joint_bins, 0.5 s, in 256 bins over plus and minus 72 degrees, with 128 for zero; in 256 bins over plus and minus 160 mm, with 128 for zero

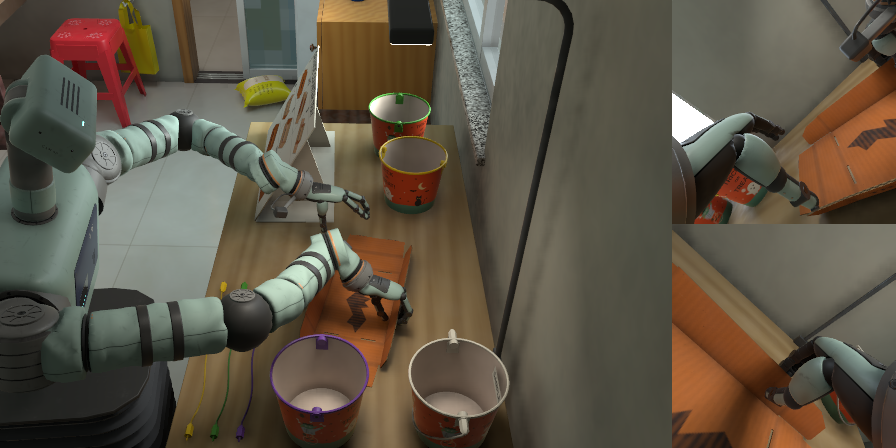R joints 96 12 -88 55 69 -87 122, 665 32 40, 16 -6 -98, 93 -32 17, 16, tips 13 22 105, 17 50 106, 4 52 105. L joints 48 69 -39 117 45 -70 82, 591 259 108, 38 -2 -93, -93 4 -38, 81, tips 13 10 103, 18 -87 105, 3 -89 106. Torso joints 188. Base. Camera 466 -904 1041, 7 78 -63, 100 -9 0

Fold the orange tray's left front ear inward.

128 128 128 129 128 127 129 0 128 134 128 128 124 128 128 121 128 128 128 128 128 128 128 128 255 128 128 128 128 128 128 128 128 128 128 128 128 128
